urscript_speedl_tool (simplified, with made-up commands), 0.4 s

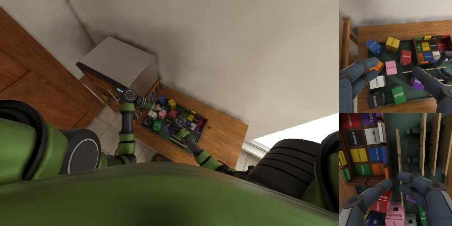R 89 875 297, 7 99 13, -50 15 -85, 10, tips 0 -14 145, 12 13 146, -12 13 146. L -77 722 387, 40 81 44, 74 0 -67, 58, tips 0 38 146, 12 -37 146, -12 -37 146. Base. Head 5 66. Camera 1017, 0 91 41, 100 0 0

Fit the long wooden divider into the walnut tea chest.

right: speedl(in_tool([0.008, 0.018, 0.108, 0.00, 0.00, 0.00]), a=5)
right: rq_move(234)
right: set_thumb([0.000, 0.000, 0.000])
right: set_index([0.000, 0.000, 0.000])
right: set_middle([0.000, 0.000, 0.000])
left: speedl(in_tool([0.000, 0.000, 0.000, 0.00, 0.00, 0.00]), a=5)
left: rq_move(138)
left: set_thumb([0.000, 0.000, 0.000])
left: set_index([0.000, 0.000, 0.000])
left: set_middle([0.000, 0.000, 0.000])
set_base([0.000, 0.000, 0.000])
set_head([0.00, 0.00])
